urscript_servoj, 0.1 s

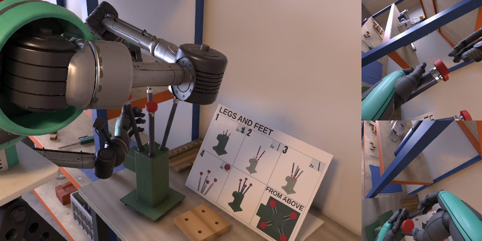R joints 75 18 -82 107 42 -82 51, 427 85 432, 10 -15 -98, 83 55 0, 39, tips 15 20 124, 24 74 125, 6 74 125, -10 40 66, -21 39 59. L joints -2 -1 -39 79 75 63 28, 476 46 317, 95 -26 20, -28 -95 11, 0, tips 63 -97 79, 23 -77 104, 5 -78 109, -13 -73 104, -31 -64 90. Torso joints 437. Base. Camera -283 -741 897, 66 58 -48, 66 -75 1
servoj([1.3137, 0.3061, -1.4382, 1.8707, 0.7354, -1.4350, 0.8904]) # right
rq_move(151) # right
set_thumb([0.015, 0.020, 0.124]) # right
set_index([0.024, 0.074, 0.125]) # right
set_middle([0.006, 0.074, 0.125]) # right
set_ring([-0.010, 0.040, 0.066]) # right
set_little([-0.021, 0.039, 0.059]) # right
servoj([-0.0340, -0.0249, -0.6795, 1.3800, 1.3163, 1.1007, 0.4834]) # left
rq_move(255) # left
set_thumb([0.063, -0.097, 0.079]) # left
set_index([0.023, -0.077, 0.104]) # left
set_middle([0.005, -0.078, 0.109]) # left
set_ring([-0.013, -0.073, 0.104]) # left
set_little([-0.031, -0.064, 0.090]) # left
set_torso([0.437])
set_base([0.000, 0.000, 0.0000])

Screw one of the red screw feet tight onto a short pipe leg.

servoj([1.3449, 0.2428, -1.3575, 1.6268, 0.9240, -1.3906, 0.6831]) # right
rq_move(150) # right
set_thumb([0.014, 0.020, 0.124]) # right
set_middle([0.006, 0.073, 0.125]) # right
set_little([-0.021, 0.039, 0.060]) # right
servoj([-0.0321, -0.0341, -0.6782, 1.3778, 1.3172, 1.1018, 0.4697]) # left
set_thumb([0.064, -0.096, 0.080]) # left
set_index([0.023, -0.081, 0.105]) # left
set_middle([0.005, -0.084, 0.111]) # left
set_ring([-0.013, -0.078, 0.106]) # left
set_little([-0.031, -0.069, 0.091]) # left
set_base([0.000, 0.000, -0.0001])
